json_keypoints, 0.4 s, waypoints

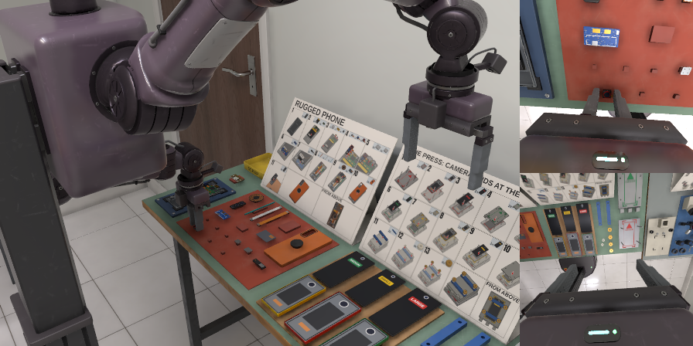R 425 -447 453, 0 0 -100, 0 -100 0, 110. L 334 261 26, 0 0 -100, -1 -100 0, 26. Base. Camera -194 -896 838, 48 74 -47, 82 -57 -6
{"right": {"points": [425.7, -446.9, 572.6, 425.4, -381.7, 452.7, 425.4, -511.7, 452.4]}, "left": {"points": [333.9, 260.9, 145.8, 333.4, 238.1, 25.8, 334.0, 283.9, 25.8]}, "base": [0.0, 0.0, 0.000]}

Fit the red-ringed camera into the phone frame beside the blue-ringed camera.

{"right": {"points": [425.9, -446.6, 572.5, 425.7, -381.5, 452.6, 425.7, -511.5, 452.4]}, "left": {"points": [333.8, 260.7, 146.1, 333.6, 246.8, 26.2, 334.0, 274.5, 26.1]}, "base": [0.0, 0.2, 0.000]}
